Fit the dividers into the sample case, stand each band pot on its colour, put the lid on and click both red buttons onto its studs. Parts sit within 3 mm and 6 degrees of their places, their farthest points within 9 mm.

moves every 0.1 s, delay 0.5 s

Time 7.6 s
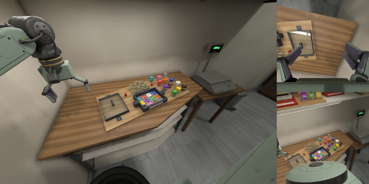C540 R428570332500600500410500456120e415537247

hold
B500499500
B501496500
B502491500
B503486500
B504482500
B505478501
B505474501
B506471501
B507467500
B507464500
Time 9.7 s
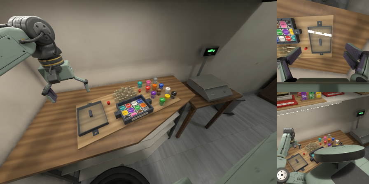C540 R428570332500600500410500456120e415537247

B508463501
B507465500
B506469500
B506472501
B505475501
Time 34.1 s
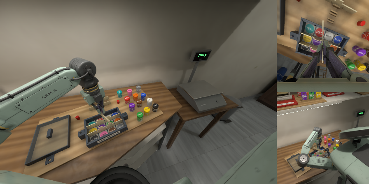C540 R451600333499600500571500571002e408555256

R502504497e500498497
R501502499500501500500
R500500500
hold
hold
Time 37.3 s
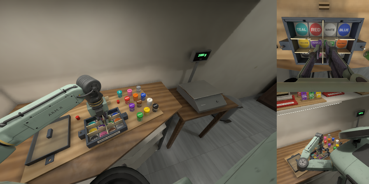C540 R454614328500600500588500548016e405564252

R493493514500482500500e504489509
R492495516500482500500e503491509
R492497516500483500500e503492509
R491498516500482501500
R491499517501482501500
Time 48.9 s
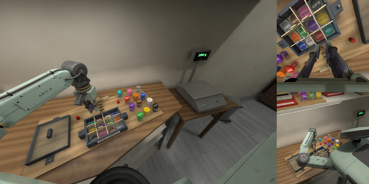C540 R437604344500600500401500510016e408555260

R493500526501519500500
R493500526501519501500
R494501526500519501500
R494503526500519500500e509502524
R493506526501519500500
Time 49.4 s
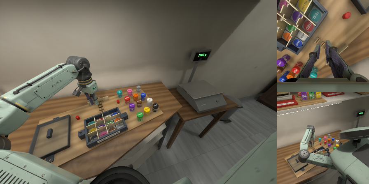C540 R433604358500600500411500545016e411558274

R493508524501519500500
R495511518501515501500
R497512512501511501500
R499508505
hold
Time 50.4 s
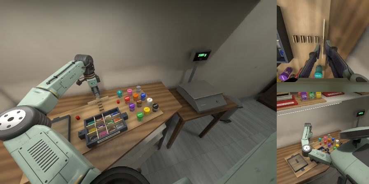C540 R428610380500600500449500586016e417564291

R498505499500502500500
R496511498500503500500
R497514498500503500500
R499513500e498505497
R500510500e499501498
R500507500
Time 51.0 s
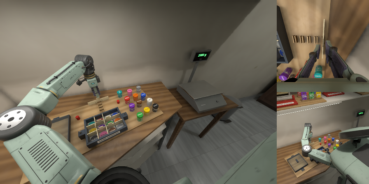C540 R428610380500600500450500586016e416564291

hold
hold
R500500500500500500484
hold
hold
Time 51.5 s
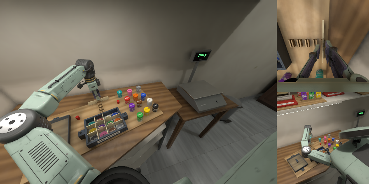C540 R427617379500600500453500588016e416567290

hold
hold
hold
hold
hold
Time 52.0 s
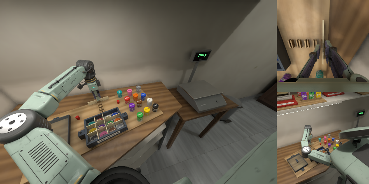C540 R427617379500600500453500588009e416567290

hold
hold
R500488500
R500475500
R500465500
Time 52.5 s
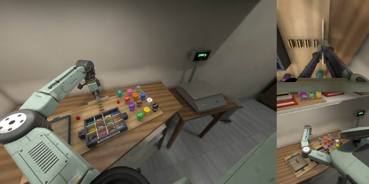C540 R427617379500600500453500588002e416567290

R501466499500501500500
R505473494500508500500e502484497
R509483488500515500500
R513490485500517500500
R515495483500518500500
R515498482500518500500
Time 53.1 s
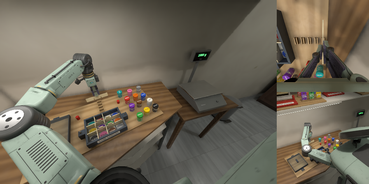C540 R427605379500600500453500588002e417561291

R515499481499518500500
R515499482499517500500e495499487
R516500482500518499500e496492485
R515500482500518499500e497487483
R515500482499518499500e497492486
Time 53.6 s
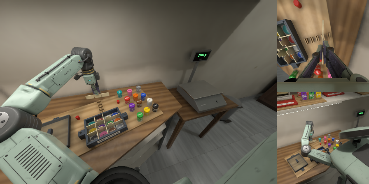C540 R434599371500600501483499599002e414559284

R515500481499518500500
R515500482500518500500
R515500482500517500500
R515500482499517500500
R515500482499518500500e497502492
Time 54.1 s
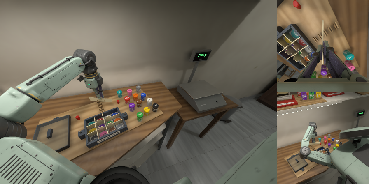C540 R442599361500600501517499599002e412556277

R515500482499518499500e498500492
R515500482500518499500e499494489
R515500482500517500500e500489488
R515501481499517500500e499494490
R515502482500518500500e498502493
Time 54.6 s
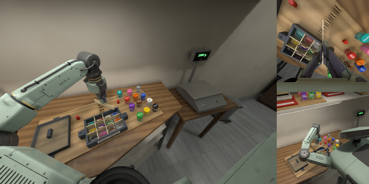C540 R451599350499600501549500587002e410558272

R515503483500518499500e497506494
R515504483499517500500
R512506486499514500500
R508508490500510500500
R504506495500505499500
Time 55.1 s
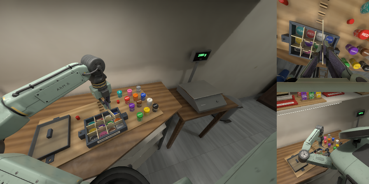C540 R459599340500600501575500566002e409556266

hold
hold
hold
hold
hold
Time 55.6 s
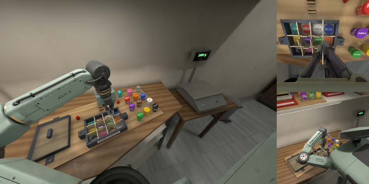C540 R464603334500600501588500547002e408559265

hold
R500506500
R501512500500500501500
R501515500
R500516500e499504499
R500517499
R500518499
R500519500
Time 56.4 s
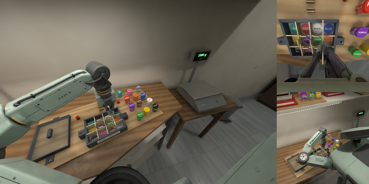C540 R465605334500600500588500547002e408561265

R500516500
hold
R500501500
hold
hold
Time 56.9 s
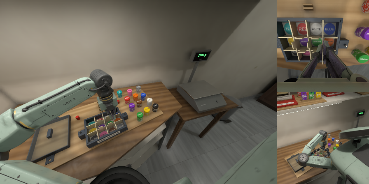C540 R465613334500600500588500547002e407564265

R500501500500500500510
hold
hold
hold
hold
hold
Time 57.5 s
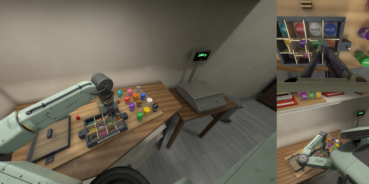C540 R465616334500600500588500548005e407566265

R500489500
R502479500500499500534e503486501
R512477504500495500500
R524480509500490500500
R535488514500487500500e514480532
R542495516500486500500e518480538
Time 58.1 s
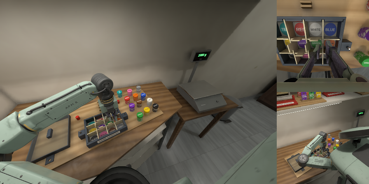C540 R465614334500600500588500548016e407565265

R546498517500485500500e522482542
R546499518500485500500e524484541
R548500518500484500500e528484541
R547500518500484499500e528497542
R546501518501485499500e527507542
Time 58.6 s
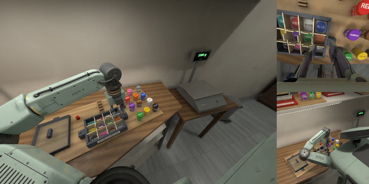C540 R479605339499600500578500563048e413554278

R547501518501485499500e531502539
R547501518501485500500e536494535
R546501517501485500500
R541503516500486499500e532508530
R536505514500488499500e528514527
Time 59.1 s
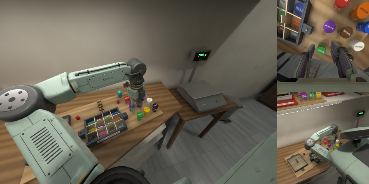C540 R505605349499600500556501583050e428550302

R525508509500492500500
R514508505501495500500
R506505502
hold
hold
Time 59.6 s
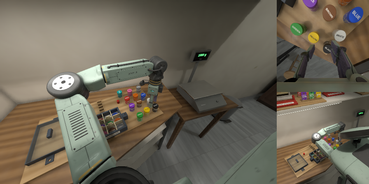C540 R528607357499600499533501595050e447551319

hold
hold
R499507500
R499513500500500499500
R499512500
R499508500
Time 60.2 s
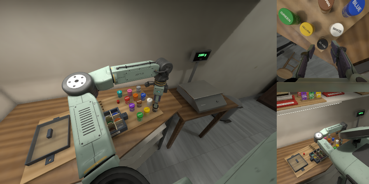C540 R532609359499600500528500596050e450552322

R500504500
hold
hold
R500500500500500500485
hold
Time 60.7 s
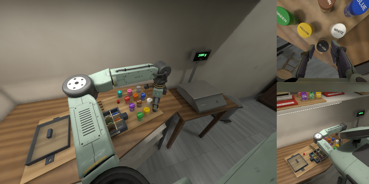C540 R532614359500600500528500596050e449555322

hold
hold
hold
hold
R500500500500500500496
hold
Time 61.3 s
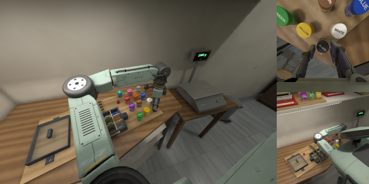C540 R532614359500600500528500596038e449555322

hold
hold
hold
R500490500
R500479500e502488497
R500469500e502483495
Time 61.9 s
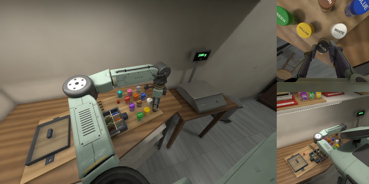C540 R532614359500600500528500596037e449555322

R498463498e502483494
R488465493e493485489
R475473486e480490482
R463483479e468495474
R457493475e463500469
R453498473e460504464
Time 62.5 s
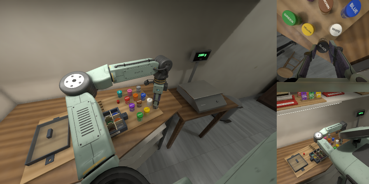C540 R531601358501600500528500596037e450549320

R453500473e462507462
R452501473e464510460
R453501474e467511459
R452501473e468513455
R452501472e472512452
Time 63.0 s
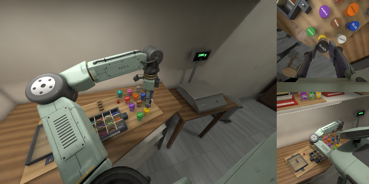C540 R512593348501600501528499596037e433547305

R453501473e477501444
R454501474e482500443
R453500473e486500439
R453500474e491501441
R452500473e496498437
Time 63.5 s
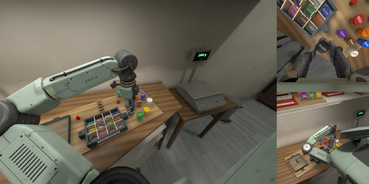C540 R486593333501600501528499596037e415553281

R455501473e501498441
R458503475e502505449
R462505479e506500455
R473508486e507496468
R485509491
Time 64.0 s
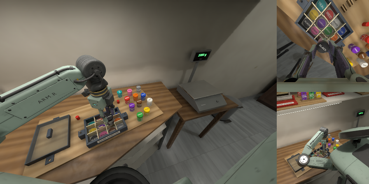C540 R460593319501600500528499596037e408553248

R494506496
hold
hold
hold
hold
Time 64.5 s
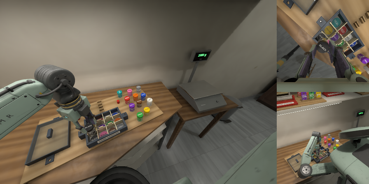C540 R443597309501600500528500596037e410554227

R500512500
R500523500
R500529501e497512498
R500528500501501501500e498512497
R500521500e499509499
R501512500
